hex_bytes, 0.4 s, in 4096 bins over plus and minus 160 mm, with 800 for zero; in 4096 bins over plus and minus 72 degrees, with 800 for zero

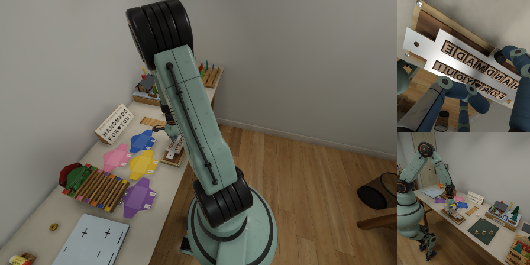R -120 662 483, 0 100 -4, 28 4 96, 95, tips 0 25 95, 62 36 146, -61 35 147. Base. Head -73 51. Camera 728, 0 77 64, 100 0 0

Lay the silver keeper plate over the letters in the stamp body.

8018058818008008006FA800800800800800800800800800800800800800800
